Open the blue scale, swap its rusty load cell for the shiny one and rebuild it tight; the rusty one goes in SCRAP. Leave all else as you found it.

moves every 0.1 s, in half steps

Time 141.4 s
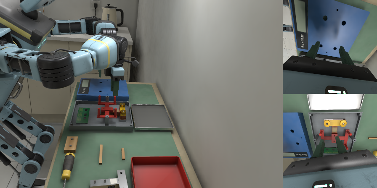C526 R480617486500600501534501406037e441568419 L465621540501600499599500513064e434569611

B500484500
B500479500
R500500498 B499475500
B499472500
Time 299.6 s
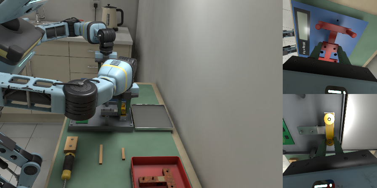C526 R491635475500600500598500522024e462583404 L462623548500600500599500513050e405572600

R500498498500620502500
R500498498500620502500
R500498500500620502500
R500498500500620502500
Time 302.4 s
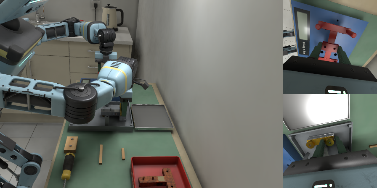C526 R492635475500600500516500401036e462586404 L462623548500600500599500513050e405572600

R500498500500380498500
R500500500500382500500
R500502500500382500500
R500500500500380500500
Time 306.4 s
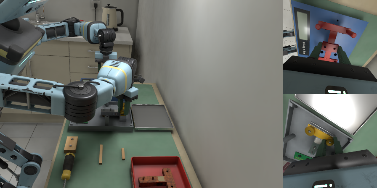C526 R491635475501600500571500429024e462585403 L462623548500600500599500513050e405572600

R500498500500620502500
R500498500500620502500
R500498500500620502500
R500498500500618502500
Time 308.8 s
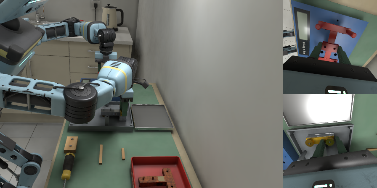C526 R491635475499600500537500407036e461586404 L462623548500600500599500513050e405572600

R500498500500380498500
R500500500500380498500
R500502500500380500500
R500500500500380500500
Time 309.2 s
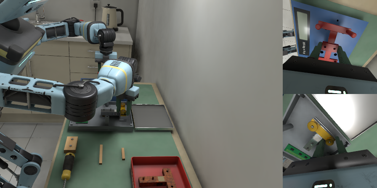C526 R491635475500600500595500470036e462585404 L462623548500600500599500513050e405572600

R500498500502380498500
R500500500502380498500
R500500500500380500500
R500500500500380500500
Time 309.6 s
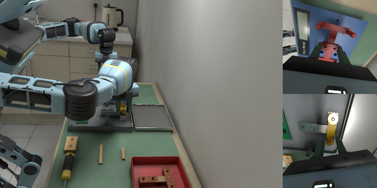C526 R491635475500600500583500556036e462583404 L462623548500600500599500513050e405572600

R500500500500380498500
R500500500500380498500
R500500500500380500500
R500500500500380500500
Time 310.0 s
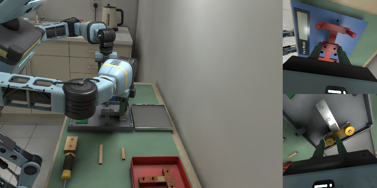C526 R491635475500600500509500600036e462582403 L462623548500600500599500513050e405572600

R500500500500380498500
R500500500500380498500
R500500500500388500464
R500500500500430500500
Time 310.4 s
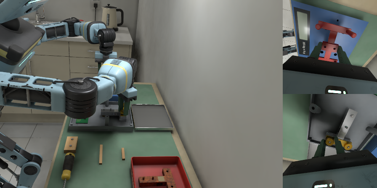C526 R491635475500600500433500574025e462582403 L462623548500600500599500513050e405572600

R500500500500476500500
R500500500500496500500
hold
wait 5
R500502500500550500500
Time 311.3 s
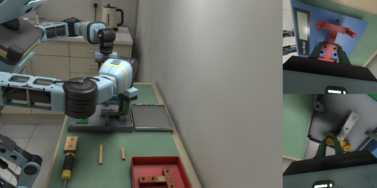C526 R491635475500600500430500571024e462582403 L462623548500600500599500513050e405572600

R500502500500598500500
R500502500500616500500
R500502500500620502500
R500502500500622502500e500498500
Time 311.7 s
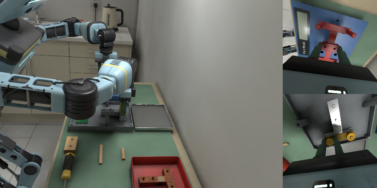C526 R491635475500600500490500600024e462582403 L462623548500600500599500513050e405572600

R500502500500620502500
R500502500500620502500
R500502500500620502500
R500502500500620500500
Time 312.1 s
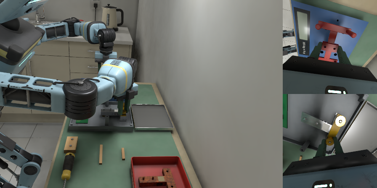C526 R491635475500600500572500570024e462583403 L462623548500600500599500513050e405572600

R500502500500620500500
R500502500500620502500
R500502500500620502500
R500502500500620502500
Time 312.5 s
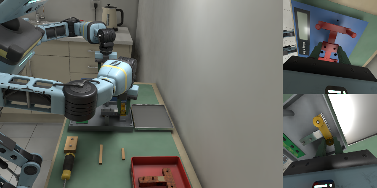C526 R491635475500600500597500478024e462584403 L462623548500600500599500513050e405572600

R500502500500620502500
R500502500500618502500
R500502500500620502500
R500502500500620502500
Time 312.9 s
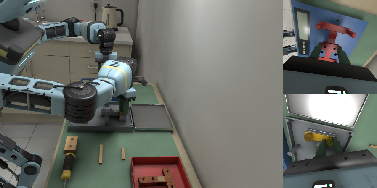C526 R491635475501600500544500410024e462585404 L462623548500600500599500513050e405572600

R500504500500620502500
R500504500502620502500
R500504500502620502500
R502504500500620502500
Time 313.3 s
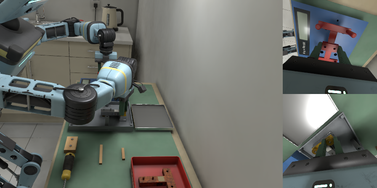C526 R491635475500600500458500409024e461587404 L462623548500600500599500513050e405572600

R502504500500620502500
R502504500500620500500
R500504500500612500500
R500504500500570500500
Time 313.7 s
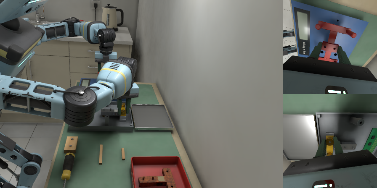C526 R491635475500600500407500464024e461590405 L462623548500600500599500513050e405572600

R500504500500526500512
hold
hold
hold
